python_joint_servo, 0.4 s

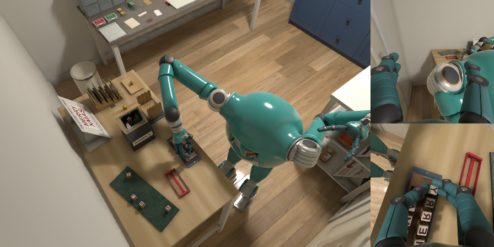R joints 96 110 -67 141 -61 49 -144, 357 -191 54, 14 54 -83, 96 14 25, 9, tips 0 -14 145, 12 7 144, -12 17 147. L joints -44 -4 133 128 5 92 -126, 0 302 311, 94 -32 -9, -32 -95 -2, 126, tips 0 75 145, 12 -74 147, -12 -74 147. Torso joints 402. Base. Camera 761 248 1245, -37 -41 -84, -70 71 -3
right.servo_j([1.673, 1.922, -1.167, 2.468, -1.070, 0.851, -2.508])
right.gripper.move(0.009)
right.move_thumb(0.000, -0.014, 0.145)
right.move_index(0.012, 0.007, 0.144)
right.move_middle(-0.012, 0.017, 0.147)
left.servo_j([-0.764, -0.072, 2.326, 2.240, 0.083, 1.601, -2.203])
left.gripper.move(0.126)
left.move_thumb(0.000, 0.075, 0.145)
left.move_index(0.012, -0.074, 0.147)
left.move_middle(-0.012, -0.074, 0.147)
torso.move(0.402)
base.move(0.000, 0.000, 0.000)

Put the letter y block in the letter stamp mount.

right.servo_j([1.716, 1.932, -1.117, 2.449, -0.998, 0.916, -2.504])
right.gripper.move(0.026)
right.move_thumb(0.000, -0.023, 0.145)
right.move_index(0.012, 0.020, 0.146)
right.move_middle(-0.012, 0.023, 0.147)
